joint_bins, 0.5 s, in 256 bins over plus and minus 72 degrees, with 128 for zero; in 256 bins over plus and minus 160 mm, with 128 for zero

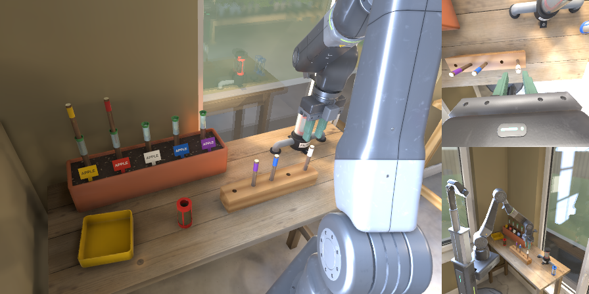R joints 45 32 99 1 48 158, 320 -346 186, 2 0 -100, -39 -92 -1, 30. Torso joints 490. Base. Camera 65 338 684, 51 -59 -63, -73 -68 4

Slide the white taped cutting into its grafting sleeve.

130 130 128 128 126 128 70 128 128 128 128
